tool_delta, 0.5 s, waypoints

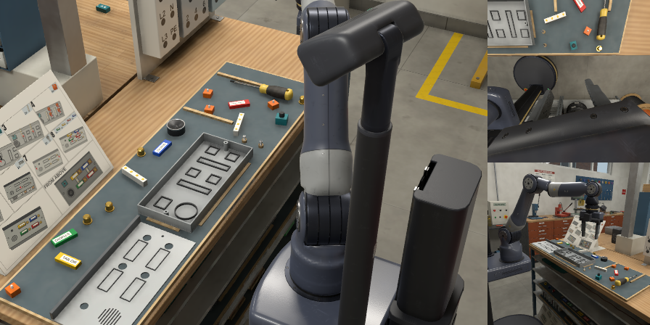R 145 1016 1652, 0 100 -1, 19 1 98, 65. Base. Camera 1293, -1 64 77, 100 2 0

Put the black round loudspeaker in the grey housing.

R693499524499500482500 B500500500
